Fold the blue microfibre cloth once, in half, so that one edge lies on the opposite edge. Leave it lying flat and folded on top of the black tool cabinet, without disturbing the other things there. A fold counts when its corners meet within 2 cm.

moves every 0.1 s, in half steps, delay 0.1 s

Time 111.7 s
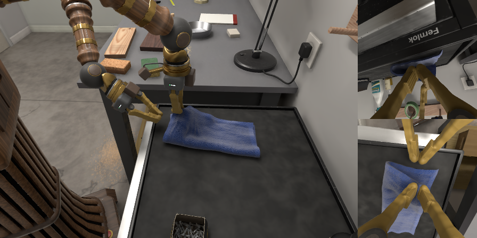C542 R493607374499600500523500597003e434508342 L482617373580557481523500597000e405537433

L547518488
L535516490
L519516492
L509512495
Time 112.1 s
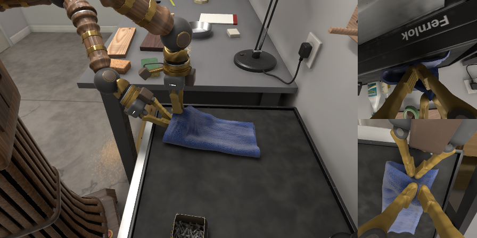C542 R493607374499600500523500597003e434508342 L489620372580557481523500597000e407541429

L501510498
L498504499
hold
hold
hold
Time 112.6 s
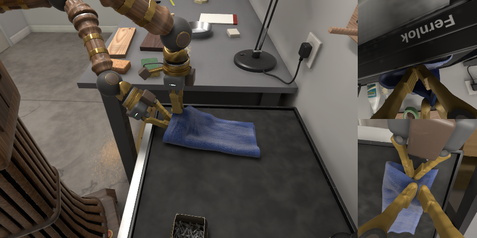C542 R493607374499600500523500597003e434508342 L490621371580557481523500597000e407542428

hold
R496496507
R499496519499500498500
R501496533
R504496541
R502498543
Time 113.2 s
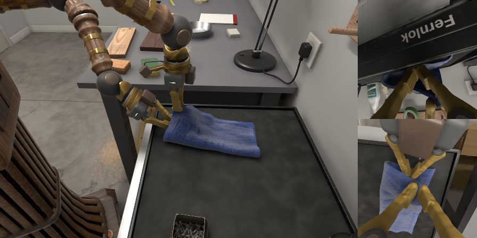C542 R493607378500600500523500597003e434510345 L490621371580557481523500597000e407542428

R502500541
R500500535
R497500526
R496498514
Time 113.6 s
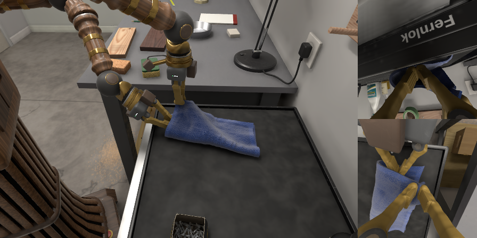C542 R494607385500600499523501597003e434515348 L490621371580557481523500597000e407542428

R493498506
hold
hold
hold
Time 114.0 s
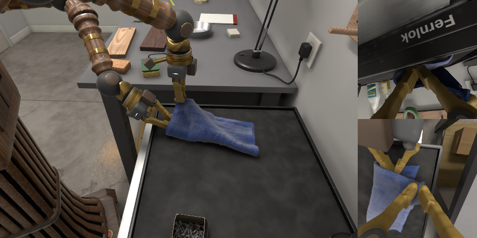C542 R494607387500600500523500597003e434516348 L490621371580557481523500597000e407542428

R494500485 L496504499
R493500475
R492500467 L496504499501498502500
R490500465
